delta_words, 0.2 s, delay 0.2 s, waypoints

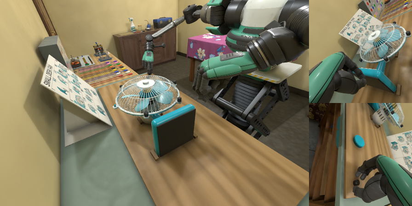R -70 392 968, -17 99 -3, 0 -3 -100, 22, tips 15 28 124, 24 65 125, 6 65 125, -10 41 66, -21 39 60. L 111 210 319, -23 97 9, 91 25 -33, 0, tips 15 -40 124, 17 -52 125, 6 -44 68, -10 -41 60, -21 -40 55. Base. Camera 1246, -5 57 82, 100 9 0

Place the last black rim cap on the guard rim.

R left 2 down 9 near 1 tipaway 0t500500501i500499500m500500500l500500499 L up 1 near 1 tipaway 0t501497499i501503499m500501499r500501500l501501500 B500500500
